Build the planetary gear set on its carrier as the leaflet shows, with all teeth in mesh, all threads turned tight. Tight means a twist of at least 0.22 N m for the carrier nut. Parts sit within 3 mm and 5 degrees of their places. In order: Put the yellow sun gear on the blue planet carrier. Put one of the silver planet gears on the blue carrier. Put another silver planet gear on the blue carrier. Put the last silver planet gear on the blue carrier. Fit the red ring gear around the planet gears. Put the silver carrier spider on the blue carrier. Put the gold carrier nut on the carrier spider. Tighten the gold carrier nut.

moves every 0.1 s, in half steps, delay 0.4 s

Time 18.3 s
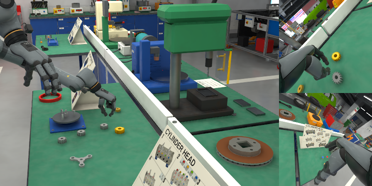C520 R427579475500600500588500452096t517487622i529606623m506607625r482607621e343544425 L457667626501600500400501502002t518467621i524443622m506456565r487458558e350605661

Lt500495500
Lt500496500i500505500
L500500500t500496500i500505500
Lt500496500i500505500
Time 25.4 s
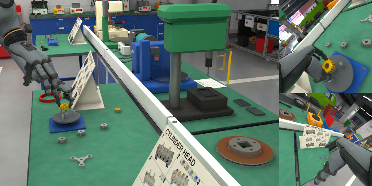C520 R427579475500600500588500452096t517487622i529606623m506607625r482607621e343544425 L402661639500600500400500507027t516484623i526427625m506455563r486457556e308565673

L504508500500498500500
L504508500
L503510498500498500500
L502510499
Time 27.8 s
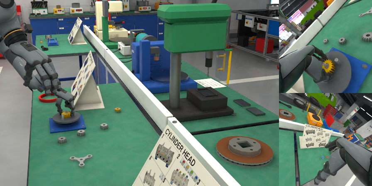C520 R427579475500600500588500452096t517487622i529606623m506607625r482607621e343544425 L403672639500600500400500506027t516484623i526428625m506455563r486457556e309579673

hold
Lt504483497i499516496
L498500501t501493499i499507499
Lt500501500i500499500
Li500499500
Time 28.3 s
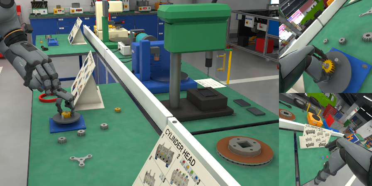C520 R427579475500600500588500452096t517487622i529606623m506607625r482607621e343544425 L403672639500600500400500506027t517485624i526427625m506455563r486457556e309579673

Lt500501500i500499500
Lt500502500i500498500
Lt500504500i500496500m500500501r500500501
Lt500506500i501491500m500501505r500501505
Lt501503500i501493500m500502507r500503506
Li500496500m500501508r500502507
Lt500499500m500500506r500501505
L500488500t500499500m500499504r500500504
L500474500t500498500i500502500m500500503r500500503
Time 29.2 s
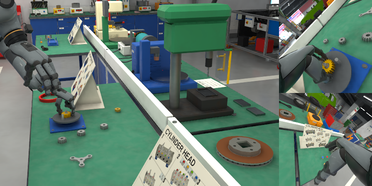C520 R427579475500600500588500452096t517487622i529606623m506607625r482607621e343544425 L403672639500600500400500506035t516490624i526421625m506455565r487458558e308578673

L500458500t500496500i500503500m500500501
L502446499t500499500i500501500m500500501
L519452496500498500500t500497500i500504500
L542466496500494500500t500501500i500499500
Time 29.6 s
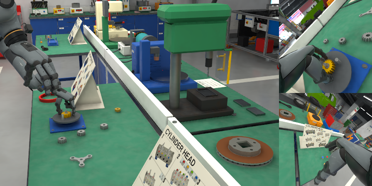C520 R427579475500600500588500452096t517487622i529606623m506607625r482607621e343544425 L403671639500600500400500506038t517491624i527417625m506456573r487460565e309577674

L557482494500492500500i500499500
L558498489502494499500t500501500e531558505
L556506481502494499500e521592499
L555514467500492500500e525608492
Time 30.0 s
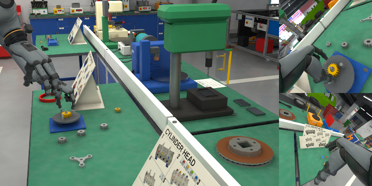C520 R427579475500600500588500452096t517487622i529606623m506607625r482607621e343544425 L405661639500600500400500505034t517488624i527419625m506456575r487460567e311567674

L557524447500490500500e542618480
L550534428500490500500
L536538416502490499500
L515538416502490499500
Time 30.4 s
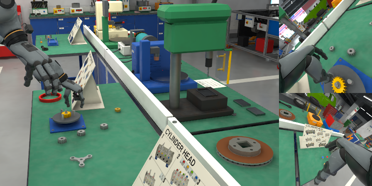C520 R428579475500600500588500452096t517487622i529606623m506607625r482607621e343544425 L417660636500600500400500500035t517489624i527419625m506456575r487460567e318577674

L500536426501492497500
L493534446499494498500
L492528467500496500500
L496518486500498500500
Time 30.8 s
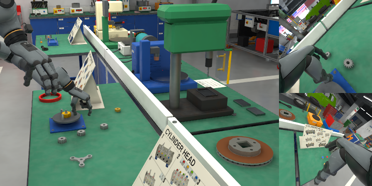C520 R427579475500600500588500452096t517487622i529606623m506607625r482607621e343543425 L427667622499600500400499493035t517489624i527419625m506456575r487460567e328602668

L500508496
hold
hold
hold
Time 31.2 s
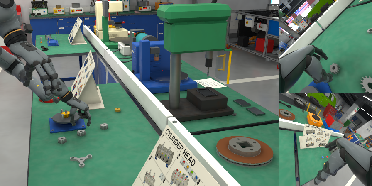C520 R427579475500600500588500452096t517487622i529606623m506607625r482607621e343543425 L427674609500600501401500488035t517489624i527419625m506456575r487460567e331614661

hold
L500500500500508500500
L500502500500516500500
L500502500500524500500
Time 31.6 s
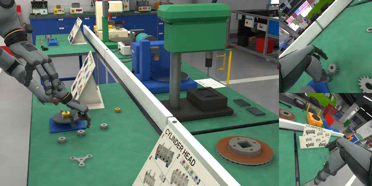C520 R427579475500600500588500452096t517487622i529606623m506607625r482607621e343543425 L427675609500600500401500487035t517489624i527419625m506456575r487460567e331615660

L502502499500532500500
L502502499499536498500
L500506500499534498500
L500516500498528501500
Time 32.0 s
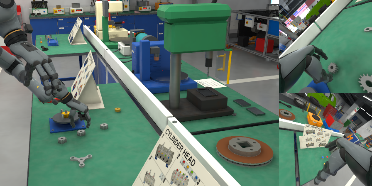C520 R427579475500600500588500452096t517487622i529606623m506607625r482607621e343543425 L427675609500600500400500491035t517489624i527419625m506456575r487460567e331613661

L502526499498520501500
L500532500
L500530500500502500500e504510495
L500518500
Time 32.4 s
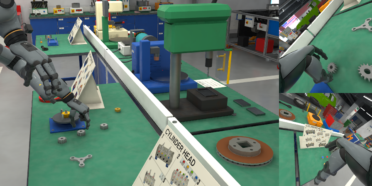C520 R427579475500600500588500452096t517487622i529606623m506607625r482607621e343543425 L427676608501600500402501519035t517489624i527419625m506456575r487460567e332607665

hold
hold
Lt500497500i500503500
Lt500495500i500505500
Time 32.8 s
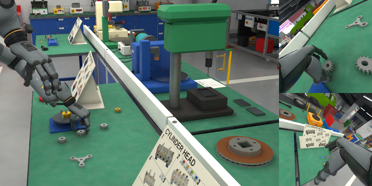C520 R427579475500600500588500452096t517487622i529606623m506607625r482607621e343544425 L427683608500600500404500528035t517489624i527419625m506456575r487460567e333607665

hold
Lt500496500i500505500
Lt500497500i500505500
Lt500497500i500505500
Lt500496500i500501500
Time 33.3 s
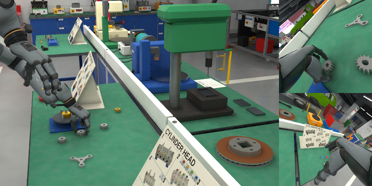C520 R427579475500600500588500452096t517487622i529606623m506607625r482607621e343544425 L427683608500600500404500528030t517486624i526422625m506456575r487460567e334607664

Lt500496500i500499500
Li500505499
Lt501491498i499513497m500500497r500500498
Lt501485497i498520495r500500497
Lt502483496m500500497
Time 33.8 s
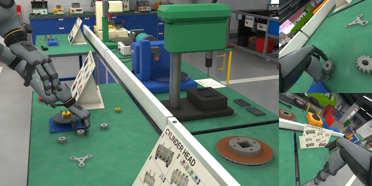C520 R427579475500600500588500452096t517487622i529606623m506607625r482607621e343544425 L427683608500600500404500528025t517482624i526427625m506456575r487460567e334607664

Lt502481496i498518495m500500497r500500497
Lm500500497r500500497
Lm500500497
Lm500500497r500500497
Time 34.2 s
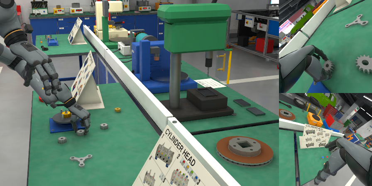C520 R427579475500600500588500452096t517487622i529606623m506607625r482607621e343544425 L427683608500600500404500528022t516481623i526429625m506456572r487460565e334608664

hold
L500496500t504482496m500500497r500500497
L501486506
L505472516m500500497r500499498
L514462538500496500500
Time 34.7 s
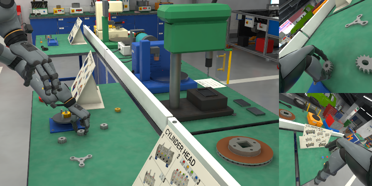C520 R427579475500600500588500452096t517487622i529606623m506607625r482607621e343544425 L427683608500600500404500528021t515480623i526430624m506456569r487460561e333608664

L521456562500492500500
L521454578500492500500t504483496m500499499r500499499
L515452589500492500500
L499448589500490500500
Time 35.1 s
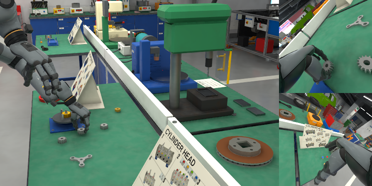C520 R427579475500600500588500452096t517487622i529606623m506607625r482607621e343544425 L428680610500600500404500528021t515480623i526430624m506456565r487460558e333605666

L479446582500490500500
L450448557500490500500
L423454527500490500500
L411470495501490502500
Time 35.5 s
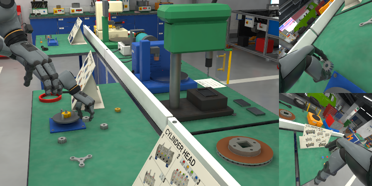C520 R427579475500600500588500452096t517487622i529606623m506607625r482607621e343544425 L432671626500600500402500522021t516480623i526430624m506455564r487458557e332593671

L412484473501492502500e482400490
L418500460499494503500
L426516453499494503500e485474495
L450522467498494501500e479516503
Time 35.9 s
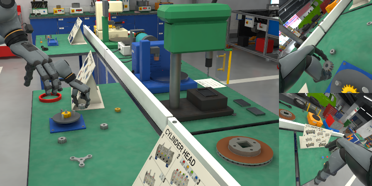C520 R427579476500600500588500452096t517487622i529606623m506607625r482607621e343544425 L422659639501600500401501514021t516480623i526430624m506455564r487458557e323571675

L475522485e484530505
L490514494e490522503
L496506498e498506501
Lt504482496r500499500
